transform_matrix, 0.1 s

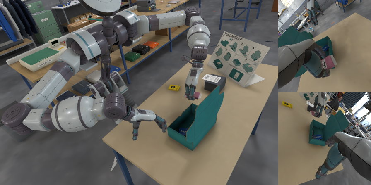R 610 -283 993, 8 -5 -100, 50 87 0, 119, tips 21 -14 152, 30 130 153, 6 130 155. L 609 129 945, 5 2 -100, -26 97 0, 49, tips 21 -19 153, 30 -89 154, 6 -89 154. Base. Camera 1049 -662 1673, -61 52 -60, 73 67 -17
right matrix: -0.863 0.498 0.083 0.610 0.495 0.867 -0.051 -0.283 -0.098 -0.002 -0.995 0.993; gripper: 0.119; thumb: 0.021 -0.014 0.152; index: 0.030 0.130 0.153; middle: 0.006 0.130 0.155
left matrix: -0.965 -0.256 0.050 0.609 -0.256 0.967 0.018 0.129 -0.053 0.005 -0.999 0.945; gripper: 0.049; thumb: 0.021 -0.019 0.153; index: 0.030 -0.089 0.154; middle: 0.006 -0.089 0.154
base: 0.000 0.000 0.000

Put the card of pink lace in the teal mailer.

right matrix: -0.863 0.498 0.084 0.610 0.495 0.867 -0.049 -0.283 -0.097 0.000 -0.995 0.993
left matrix: -0.945 -0.318 0.077 0.642 -0.317 0.948 0.020 0.084 -0.079 -0.006 -0.997 0.944; gripper: 0.034; thumb: 0.022 -0.035 0.151; index: 0.030 -0.080 0.153; middle: 0.006 -0.084 0.153
